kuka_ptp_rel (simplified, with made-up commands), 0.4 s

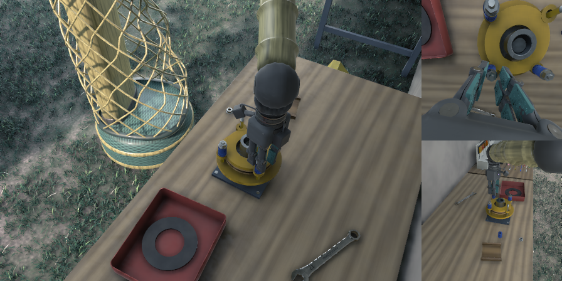R joints 91 8 -71 78 -95 72 133, 658 -778 150, 0 1 -100, 61 79 0, 25. Torso joints 767. Camera 626 -1288 815, -12 63 -77, 98 18 0

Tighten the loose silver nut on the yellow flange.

PTP_REL {A1 0.87, A2 0.29, A3 1.11, A4 0.01, A5 -1.32, A6 -0.96, A7 -42.99}
